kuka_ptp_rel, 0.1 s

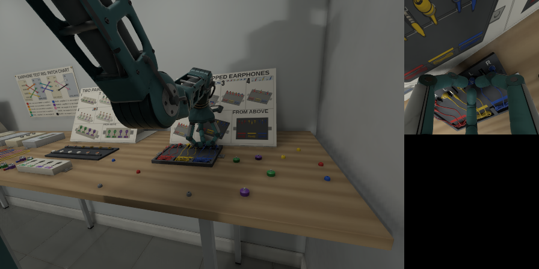R joints -57 25 77 18 -67 152, 330 439 18, 0 0 -100, -12 -99 0, 16, tips 0 -16 136, 14 8 137, -14 8 136. Torso joints 685. Base. Camera 195 -172 255, 20 93 -30, 97 -24 -10

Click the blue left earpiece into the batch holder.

GRIP(16.7)
